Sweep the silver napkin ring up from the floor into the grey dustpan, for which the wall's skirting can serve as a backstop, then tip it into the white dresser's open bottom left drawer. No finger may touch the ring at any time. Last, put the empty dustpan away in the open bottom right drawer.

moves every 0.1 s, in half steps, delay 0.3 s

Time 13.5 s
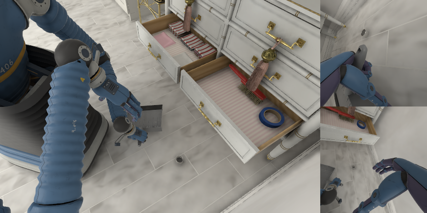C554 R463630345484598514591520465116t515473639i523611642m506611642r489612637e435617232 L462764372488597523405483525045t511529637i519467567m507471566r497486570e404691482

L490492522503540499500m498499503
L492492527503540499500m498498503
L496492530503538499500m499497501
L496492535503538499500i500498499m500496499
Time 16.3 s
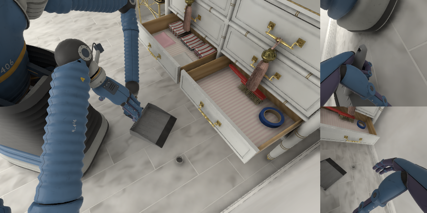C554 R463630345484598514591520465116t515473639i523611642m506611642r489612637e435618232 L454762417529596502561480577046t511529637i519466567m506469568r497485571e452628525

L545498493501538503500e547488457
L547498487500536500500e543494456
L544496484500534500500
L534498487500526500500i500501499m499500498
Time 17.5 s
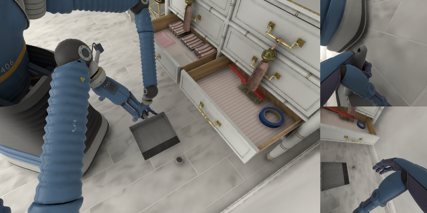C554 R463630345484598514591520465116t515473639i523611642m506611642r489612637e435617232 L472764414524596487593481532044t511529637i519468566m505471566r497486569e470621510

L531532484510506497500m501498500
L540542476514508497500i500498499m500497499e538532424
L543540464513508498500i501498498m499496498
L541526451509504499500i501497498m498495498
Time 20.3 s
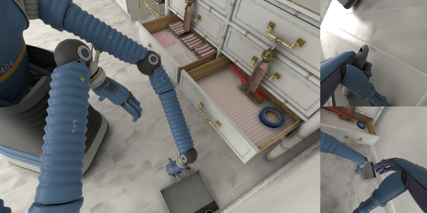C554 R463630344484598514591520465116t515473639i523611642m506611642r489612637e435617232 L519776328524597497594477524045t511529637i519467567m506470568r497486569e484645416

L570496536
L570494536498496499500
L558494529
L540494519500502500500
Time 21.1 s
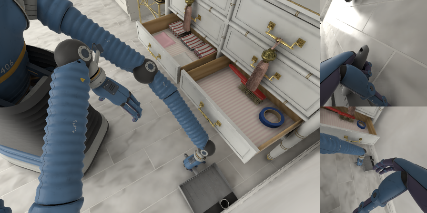C554 R463630344484598514591520465116t515473639i523611642m506611642r489612637e435618232 L543777335524597498592478531046t511529637i519466567m506469567r497486570e481648406

hold
L498494499498498499500
L494494498496498499500e498502495
L491494497491498495500
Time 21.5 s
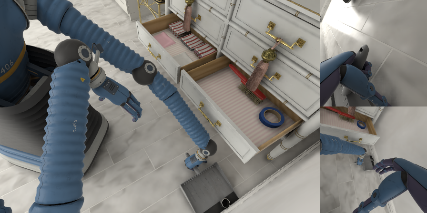C554 R463630344484598514591520465116t515473639i523611642m506611642r489612637e435617232 L545777336525597498593477530046t511529637i519466567m506469567r497486570e480648404

L487496493486498491500
L482498491479498488500
L477494487475498487500
L474488489472498484500i500501500m500500499
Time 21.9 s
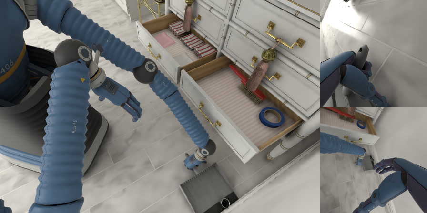C554 R463630344484598514591520465116t515473639i523611642m506611642r489612637e435617232 L544777335526596495592476531046t511529637i519466567m506469567r497486570e482647408

L469480487468498482500i500501499
L462472488466498482500
L455462488464498481500i500499499m500498498e492510595
L453452489464500481500i500497499m500497497e490508594
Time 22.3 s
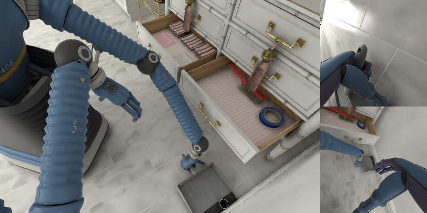C554 R463630344484598514591520465116t515473639i523611642m506611642r489612637e435617232 L541777332535592482589473535045t511529637i519467567m506470568r497485570e484648423

L452432498464498481500i500496500m499495497e489498600
L453416507467494484500e493488604
L457406512471494485500e498474595
L461410514477494487500i500499500m500499500e500472577
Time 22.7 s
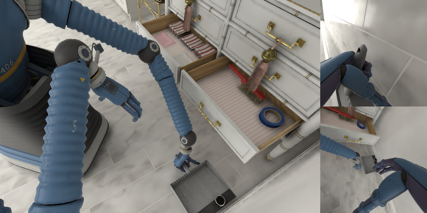C554 R463630344484598514591520465116t515473639i523611642m506611642r489612637e435617232 L533770329547581464585470543045t511529637i519468566m506470568r497486570e484647443

L470434513483496489500m501499500e497480554
L483454507487498493500i501499500e497492533
L489478502m500497499e495506515
L496488501i501498499m499497498e494512506
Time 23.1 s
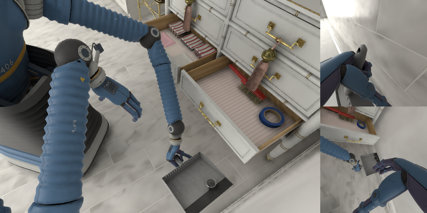C554 R463630345484598514591520465116t515473639i523611642m506611642r489612637e435617232 L524753330556568453580470552045t511529637i519467567m505470568r497486570e485639462

L496490499498500499500i500497499m499496497e492512499
Le492512499
hold
L497498501498500499500i499500500m500499500
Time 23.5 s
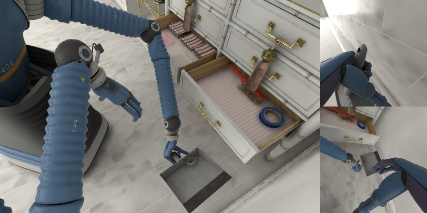C554 R463630345484598514591520465116t515473639i523611642m506611642r489612637e435618232 L522747331558564450579471554045t511529637i520467567m506470568r497486570e486637466

hold
L498492499i499499500m499498499
L496494499i499498500m499497498
Li500497499m499496497
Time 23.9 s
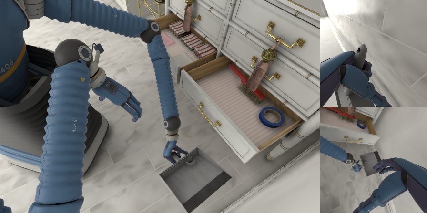C554 R463630345484598514591520465116t515473639i523611642m506611642r489612637e435618232 L522747331558564450579471555045t511529637i520467567m506470568r497486570e485637467

L496496499i501496499m499495497
L494494498
hold
hold
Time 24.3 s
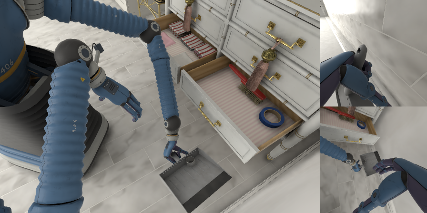C554 R463630345484598514591520465116t515473639i523611642m506611642r489612637e435617232 L523747331558564450579471555045t511529637i519467567m505470568r497486570e485637467

hold
L497480508
L496464518500498500500
L493436531504496501500
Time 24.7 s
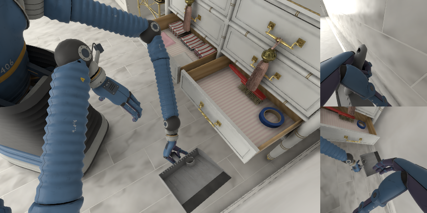C554 R463630345484598514591520465116t515473639i523611642m506611642r489612637e435617232 L522747331558564450579471555046t511529637i519466567m505470567r497485570e485637466

L491414543506496502500
L487400553505494504500i500501500m501500500e508438560
L486398557505494504500m502500500
L489394555507494505500m502499499
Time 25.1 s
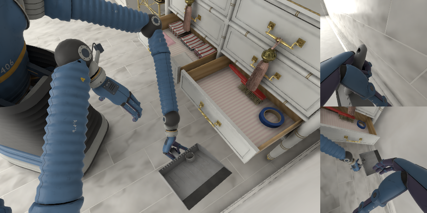C554 R463630345484598514591520465116t515473639i523611642m506611642r489612637e435617232 L521739335559566453578470555046t511529637i519466567m505469567r497485570e487632471

L489392555507494505500i500498499m501497498
L489392555507494505500i500496499m499496498
L489394555507494505500i500495499m498495498e490438558
L490394558507494505500e486436557
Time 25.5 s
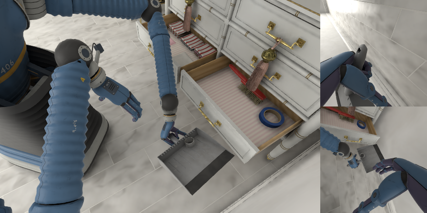C554 R463630345484598514591520465116t515473639i523611642m506611642r489612637e435618232 L519718347559570459576470557044t511529637i519468567m507471568r497486570e487619485

L488398564507492505500i500499500m499499500e479440558
L486404569506490506500i500501500m499500499
L483412577506486506500
L484422586508484507500i500499499m500498498
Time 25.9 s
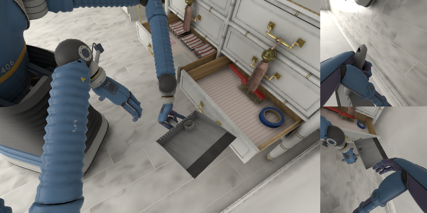C554 R463630345484598514591520465116t515473639i523611642m506611642r489612637e435618232 L517700358558573464575469559046t511529637i519466567m506469568r497485571e484605499

L485428590507480509500i501497499m500496498
L484442598507476509500i501496499m500495497e446460568
L482456602507474509500
L485466607507472511500
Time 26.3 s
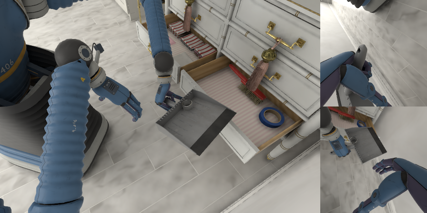C554 R463630345484598514591520465116t515473639i523611642m506611642r489612637e435618232 L514683375558577474571469564044t511529637i519468567m505471568r497486570e476595514

L484470609507470511500i499500500m500499500
L480474608507466511500
L473478605505464510500i498499500
L465482602503462510500i499498500m499497500
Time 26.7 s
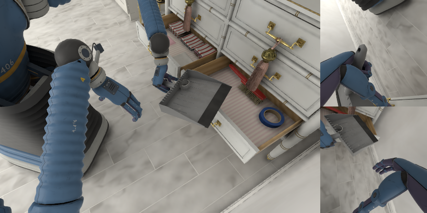C554 R463630345484598514591520465116t515473639i523611642m506611642r489612637e435618232 L511673399554583491559470575045t511529637i520467567m506470567r497486570e463587529

L454486598504462508500i500497500m499496499
L446490591504462508500i501496499m499495498
L442492583502462507500
L442496579501460504500
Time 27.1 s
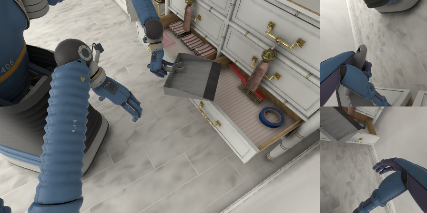C554 R463630345484598514591520465116t515473639i523611642m506611642r489612637e435618232 L504670422548588507540472587045t511529637i518467567m505470568r497486570e445583543

L441498576501460504500i501500500m501500499
L446498574500460506500i501500499m501500498
L453498572500460506500i501500499m501499498
L464498572499462508500i501499498m500498497e429484521
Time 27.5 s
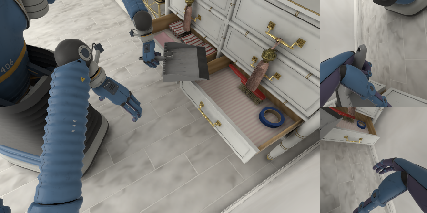C554 R463630345484598514591520465116t515473639i523611642m506611642r489612637e435618232 L492670441539590520515472595046t511529637i519466567m505469568r497485571e426579553

L471498570499464510500i500497499m499496498e433490516
L483498566495466515500i499496499m499495498e445494510
Re500500500 L495498560493468519500e463494508
L506498553492472523500i500499501m500499501e482494502
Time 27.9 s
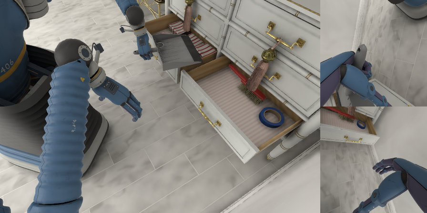C554 R463630345484598514591520465116t515473639i523611642m506611642r489612637e435618231 L483671454527592528493473596044t511529637i520468566m506471567r497486570e408575559

L514500545491478524500e496502501
L520486533489486524500m499498500
L522482523487494525500m499497499
L522484516487498525500i499498499m499496498
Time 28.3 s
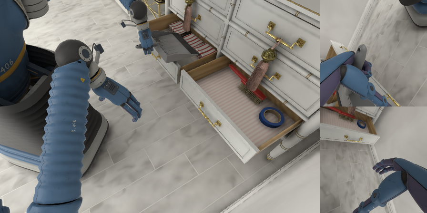C554 R463631345483598514591521465116t515473639i523611642m506611642r489612637e434618231 L481673468504596527474475593045t511529637i520467567m506470568r497486570e398573561

L523484513487500525500i499497498m499495497
L523484513487500525500
L523484513487500525500
L525480513487500525500i501499500m501500500
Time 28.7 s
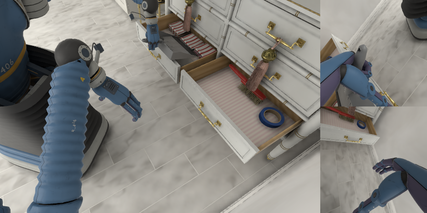C554 R463630345484598514591520465116t515473639i523611642m506611642r489612637e435618231 L484671472486597518473479594045t511529637i519467567m505470568r497486571e400574561

L527474514487500525500i502499501m502500500
L526466516487500525500i502499501m502499500
L529460515485500524500i502498500m501497499
L531454515485500524500i500497499m499496498
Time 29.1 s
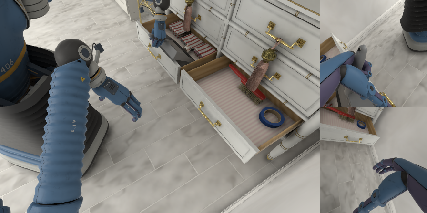C554 R463630345484598514591520465116t515473639i523611642m506611642r489612637e435617231 L488668474468594508477484596045t511529637i519467567m505470567r497485571e408575559

L531454515487500523500i499497498m498495497
L524462515491500518500
L516472508493500513500i499500500m499499500
L507482505i498500500
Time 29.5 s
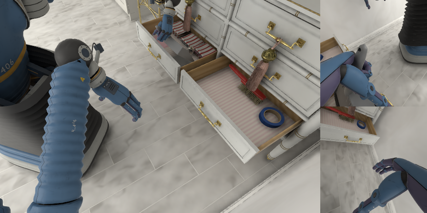C554 R463630345484598514591520465116t515473639i523611642m506611642r489612637e434617231 L493661477450587498480491597045t511529637i521467567m507470568r497486570e415576557

hold
L500494500i499498499m499497499
Li500497499m500496499
Li501496498m500495498
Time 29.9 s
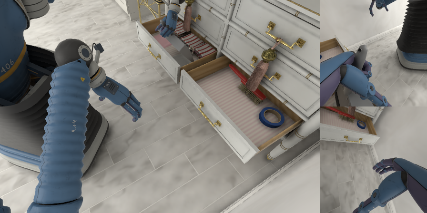C554 R463630345484598514591520465116t515473639i523611642m506611642r489612637e435617231 L496655479441581493480494598045t511529637i519467567m505470568r497486570e419577555

hold
hold
L500496500503500499500
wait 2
L498494499
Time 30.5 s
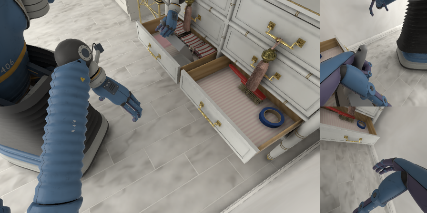C554 R463630345484598514591520465116t515473639i523611642m506611642r489612637e434617231 L497655479441581493480494598046t511529637i519466567m505470567r497486570e420577555

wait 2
L491492495503500492500
L481490489507500487500
L464486481509500480500
L454486475514500473500
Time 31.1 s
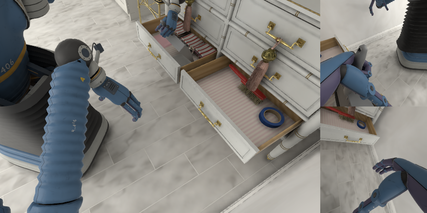C554 R463630345484598514591520465116t515473639i523611642m506611642r489612637e434617231 L497655479441581494480493598046t511529637i519466567m505470567r497486570e420577555

L447488470518500468500
L448492467519498464500
L453494460519496464500e451500512
L461494450520492467500
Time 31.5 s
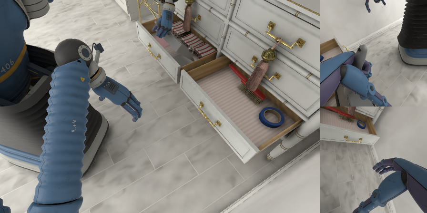C554 R463630345484598514591520465116t515473639i523611642m506611642r489612637e434617231 L491654476451587499480489597046t511529637i519466567m505470567r497486570e412575558

L473492433520486469500
L484494420519482471500
L498492406518478474500
L506490400517474476500
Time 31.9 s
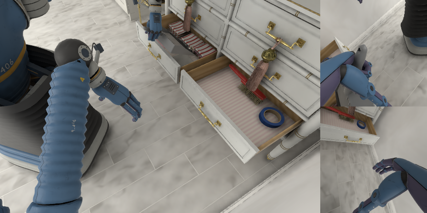C554 R463630345484598514591520465116t515473639i523611642m506611642r489612637e434617231 L483654469472595511474481595046t511529637i519466567m505469567r497485570e401574560

L518490396515470482500
L532490394513470488500
L544492395511470493500
L551490399511470498500e650516426
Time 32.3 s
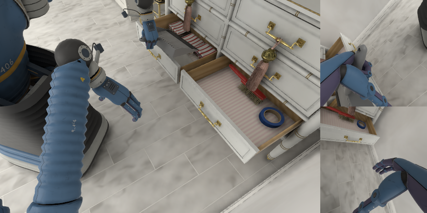C554 R463630345484598514591520465116t515473639i523611642m506611642r489612637e434617231 L482654451486597521456475586046t511529637i519466567m505469567r497485570e411575558

L558490404510470501500e645510416
L564490406509470505500e637506409
L565494407506470506500
L570496411506470506500
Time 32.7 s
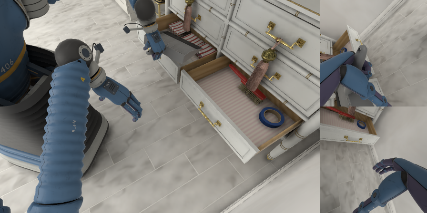C554 R463630345484598514591520465116t515473639i523611642m506611642r489612637e435617231 L491653430484595526437470572046t511529637i519466567m505469567r497485570e439579547

L573498416506470508500
L577500417507470511500e592512403
L580502420507470511500e584508403
L583502423507470511500e578504401
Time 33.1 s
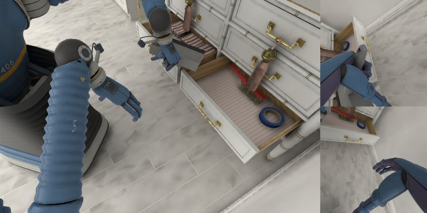C554 R463630345484598514591520465116t515473639i523611642m506611642r489612637e435617232 L504653411472593525425463555046t511529637i519466567m505469567r497485570e465580528

L585506429505468510500e569510402
L588508432504468512500e560518403
L591508437504468512500e555516401
L592512439506468513500e552514397
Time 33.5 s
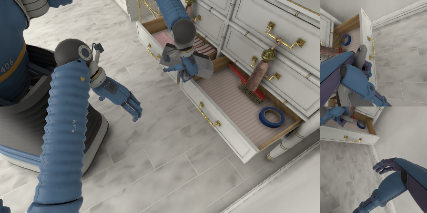C554 R463630345484598514591520465116t515473639i523611642m506611642r489612637e435617232 L520654394458589520419453537046t511529637i519466567m505469567r497485570e482582508

L590520443506466513500e548520396
L593522448506466513500e542524396
L593520453506466513500i501500500m501500500e536524394
L590522458506466513500i501500501e532524393
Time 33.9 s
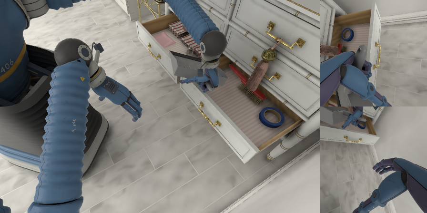C554 R463630345484598514591520465116t515473639i523611642m506611642r489612637e435617232 L536656382447584512418445519046t511529637i519466567m505469567r497485571e493584489

L584526466506468513500e526526397
L575526474505470510500i500498500m499498499e522526404
L555518482504476508500i500497499m498497498e516520421
L536508489505484504500i500496499m498496498
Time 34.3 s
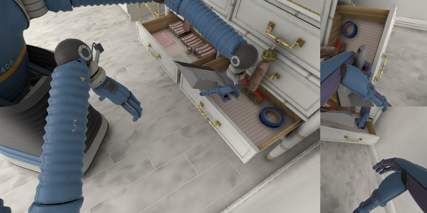C554 R463630345484598514591520465116t515473639i523611642m506611642r489612637e435617232 L555661370436577500423436498045t511529637i520467567m506470568r497485570e501588469

L516502497
L504498499503498499500
Li500500499m501499500
Lm502499500
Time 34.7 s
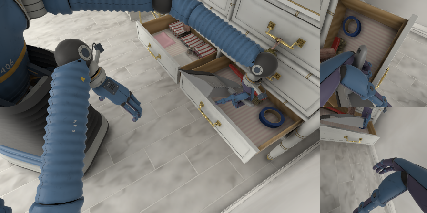C554 R463630345484598514591520465116t515473639i523611642m506611642r489612637e435617232 L570666364430571488432429481045t511529637i520467567m505470567r497485570e504591455

L497494501504500501500i500500498m502498499
Li500498498
L500494500i499497499m500497498
Li499496499m499496498
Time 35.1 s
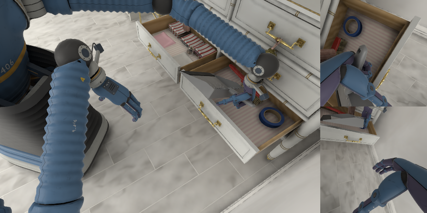C554 R463630345484598514591520465116t515473639i523611642m506611642r489612637e435617232 L570667364431571487432430481045t511529637i519467567m506470568r497485571e504592454

L504498501
L511508506
L521520512i501499501m499500500
L532530518i502499501
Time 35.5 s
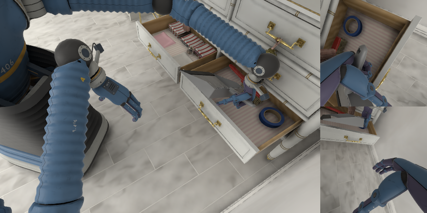C554 R463630345484598514591520465116t515473639i523611642m506611642r489612637e435617232 L570667364430571487432429480045t511529637i519467566m506470567r497485570e504592454

L539536521i503499501m499499500
L541540521504498499500i502497500m499498499
L541540521i500497499m499497498
L542538524i498496498m500496498
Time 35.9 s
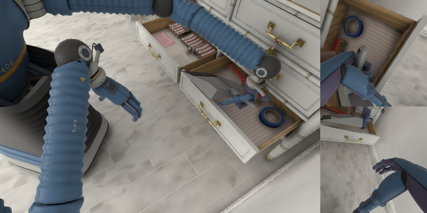C554 R463630345484598514591520465116t515473639i523611642m506611642r489612637e435617232 L575671366430571487432429480045t511529637i520467567m505470568r497485570e504594451

L541538521503500497500
L539538521
L536536519505498493500i500500499m501499500
L531534520506498489500
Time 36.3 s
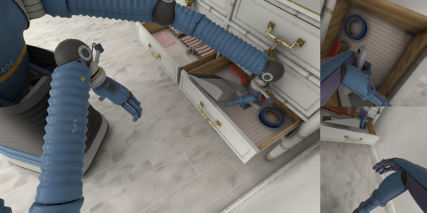C554 R463630345484598514591520465116t515473639i523611642m506611642r489612637e435617232 L584681371430570487432429479045t511529637i520467567m505470567r497485571e504599442

L524528517508498484500
L515518512508498477500i500498499m500498499e500504511
L509510510509498474500i499497499m499497498e500496534
L504508506509498474500i499496499m499496498e499496533
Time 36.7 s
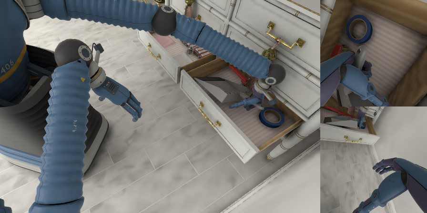C554 R463630345484598514591520465116t515473639i523611642m506611642r489612637e435617232 L592689375433573488430432478045t511529637i520467567m506470568r497485571e503603432

L501510503509496476500e496500528
L499506504507496475500e497498531
L497504503507498475500i501499500m500499500
L495504502506500477500i502499500
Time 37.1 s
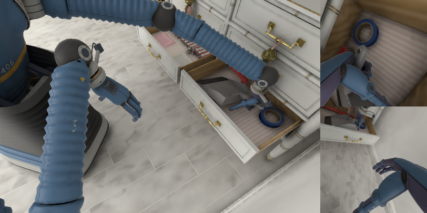C554 R463630345484598514591520465116t515473639i523611642m506611642r489612637e435617232 L596694377446584491420446474045t511529637i519467567m505470567r497485571e504602441

L492508499506500477500i502499499
L492512499507500479500i501498499m500498499
L492508497507498481500i500497498m500497498
L494504500505498485500i499497498m500496497
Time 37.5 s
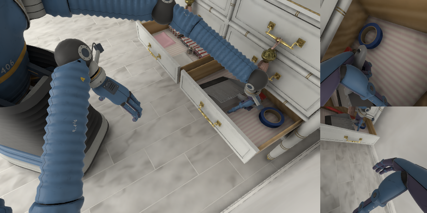C554 R463630345484598514591520465116t515473639i523611642m506611642r489612637e435617232 L596697378462592493412462471045t511529637i520467567m506470568r497485571e503600450

L496502501503500491500
hold
Li499500501m499499501
Li499499501
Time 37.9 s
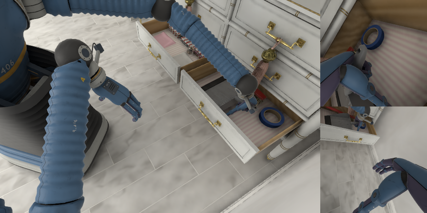C554 R463630345484598514591520465116t515473639i523611642m506611642r489612637e435617232 L596700378475597496408475469045t511529637i521467567m506470568r497485570e502599455

Lm499498501
L498496499500500500500m499498500r500501498
Li500499500m500499500r500500499
Li501500500m501500500r500499500
Lt500501500
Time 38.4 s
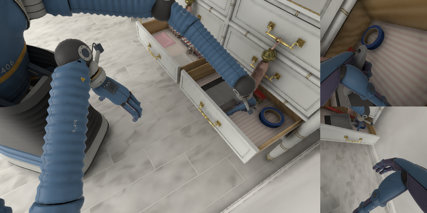C554 R463630345484598514591520465116t515473639i523611642m506611642r489612637e435617232 L596701378477597497408477469045t511529637i519467567m505470568r497486570e502599455

Li500499500m500499500
Lt500502499r500499500
Lt502501500i500501525m499499526r497495526
Lt503499501i502478561m499476559r493477550
Lt503498501i503451564m500451563r491444557
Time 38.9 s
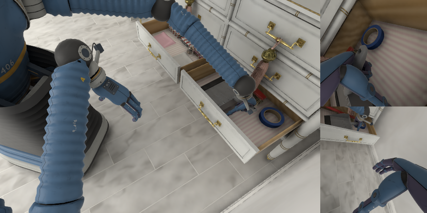C554 R463630345484598514591520465116t515473639i523611642m506611642r489612637e435617232 L596701378477597496408477469045t511529637i520468568m506471568r497484571e502600455

Lt502499501i503449539m501457536r497426536
Li501466513m501470512r503440513
Li500476503m500478505r505460498
Lt501499500i500479501m500472503r500489499
